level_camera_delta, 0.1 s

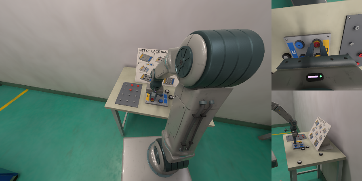R 127 548 415, 0 100 0, -98 0 19, 20. Base. Camera 582, 0 74 67, 100 0 0

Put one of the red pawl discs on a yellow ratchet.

R500500500500500500514 B500500500
